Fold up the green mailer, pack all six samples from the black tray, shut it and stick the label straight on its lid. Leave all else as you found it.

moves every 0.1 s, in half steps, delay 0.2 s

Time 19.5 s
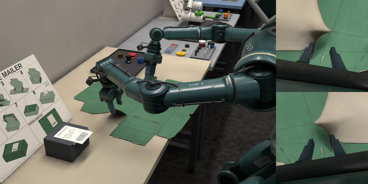C527 R510677617487596474544529585044e592623633 L475676553513596526544471585044e510622478

R476486459484500508500 L523486542516500492500
R477496458480500509500 L523496542521500489500
R478504459477500512500 L522504542523500488500
R481514460477500512500 L520514537523500488500
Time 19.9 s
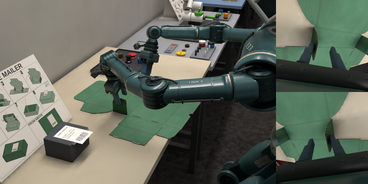C527 R505674608483593466543538582044e590624631 L480672562517593533542463582044e511623481

R483520468479500511500 L517520532521500489500
R486526473482500509500e502522495 L514528527518500491500
R490532481489500506500 L511532521512500493500
R493532488495500503500 L508532514
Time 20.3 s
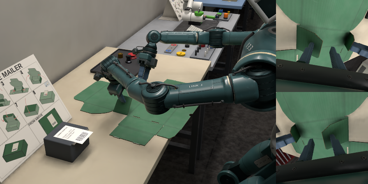C527 R501676600476584452539554575044e590630629 L484674570525584548539446575044e512629482

R496528493 L504526507
R497516499 L501516502
R502500504502500499500 L498502496498500501500
R511468521509500495500 L489468479493500504500e489472488
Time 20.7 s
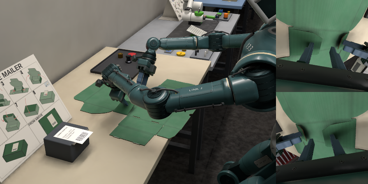C527 R500682597473581447537559571044e589633628 L486680574527581552537441572044e514633483

R522438541516500492500 L478436459486500508500e483450477
R529420550518500491500 L474420446481500510500e483440473
R537426553519500490500 L477428440479500511500
R561448560523500488500 L485448415477500512500
